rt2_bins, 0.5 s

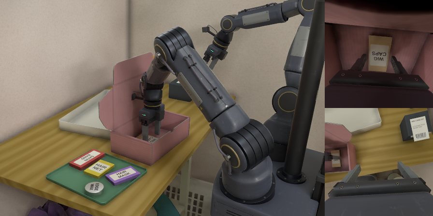R 450 -321 1080, 41 1 -91, 4 -100 0, 110. L 505 -4 873, 0 0 -100, 4 -100 0, 73. Base. Camera -207 1039 1504, 50 -78 -38, -83 -55 4

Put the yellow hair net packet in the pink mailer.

0 128 128 128 128 128 128 0 127 177 188 128 128 130 13 128 128 128
